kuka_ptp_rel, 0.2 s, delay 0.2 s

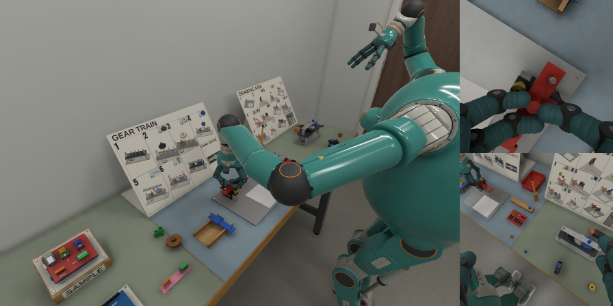R joints 66 91 13 136 -56 90 -48, 288 -199 405, 45 44 -78, 61 -79 -9, 126, tips 0 -75 146, 12 74 147, -12 74 147. L joints 50 71 -32 94 -102 96 56, 470 399 59, -1 0 -100, 88 47 -1, 0, tips 0 10 129, 12 -13 131, -12 0 127. Torso joints 465. Base. Camera 30 897 589, 57 -64 -51, -76 -65 -2

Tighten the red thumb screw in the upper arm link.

R: PTP_REL {A1 0.04, A2 0.01, A3 -0.13, A4 0.00, A5 -0.04, A6 -0.05, A7 -0.02}
L: PTP_REL {A1 0.06, A2 -0.08, A3 -0.03, A4 -0.17, A5 -0.04, A6 0.02, A7 -0.10}
L: SET_thumb({thumb_x 0.0, thumb_y 13.8, thumb_z 8.4})
L: SET_index({index_x 0.0, index_y -14.8, index_z 7.7})
L: SET_middle({middle_x 0.0, middle_y -4.2, middle_z 2.4})
